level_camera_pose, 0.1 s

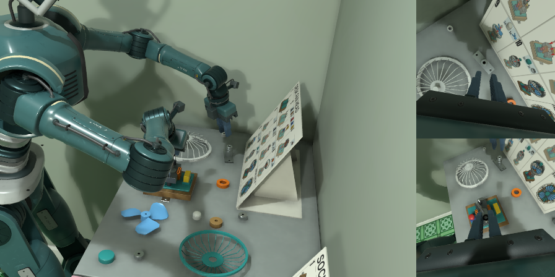R -43 732 1312, 19 75 64, 96 0 -29, 12. L 117 770 1538, 25 95 19, 61 0 -79, 21. Base. Camera 882, 4 46 89, 100 -8 0
R489683578519575564596500471012 L529693634525595519561500421021 B500500500

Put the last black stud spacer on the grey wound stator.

R487690579518575564596500474000
